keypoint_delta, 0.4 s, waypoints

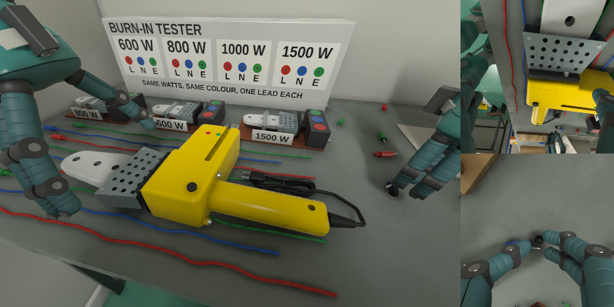R 284 209 184, 0 100 1, -81 0 -58, 14, tips 0 -16 145, 12 14 146, -12 15 146. L -142 137 167, 41 91 -9, 20 1 98, 126, tips 0 75 145, 12 -74 147, -12 -74 147. Base. Head 14 40. Camera 249, 0 64 77, 100 0 0

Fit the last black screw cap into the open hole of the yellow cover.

R499524500504500501495500499t500500500i500500500m500500500 L500500500t500499501i500500500m500500500 B500500500
